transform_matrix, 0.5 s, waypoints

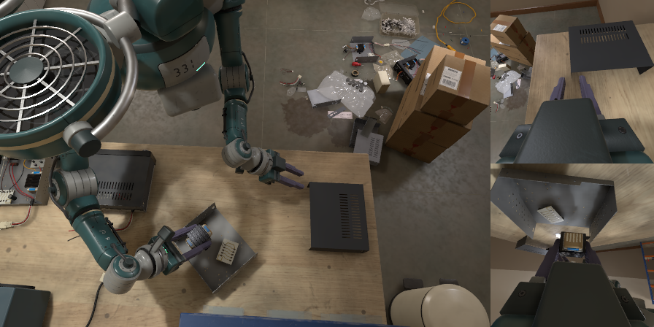R 369 -203 101, 1 71 -71, -100 1 0, 44. L 422 106 65, 52 53 -67, 71 -70 0, 28. Camera 582 -228 935, -31 27 -91, 67 74 -1
right matrix: -0.009 -1.000 0.012 0.369 -0.706 0.015 0.708 -0.203 -0.708 -0.002 -0.706 0.101; gripper: 0.044
left matrix: 0.469 0.711 0.524 0.422 0.477 -0.703 0.527 0.106 0.744 0.003 -0.669 0.065; gripper: 0.028

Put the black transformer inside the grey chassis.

right matrix: -0.009 -1.000 0.012 0.368 -0.705 0.015 0.709 -0.204 -0.709 -0.002 -0.706 0.052; gripper: 0.034
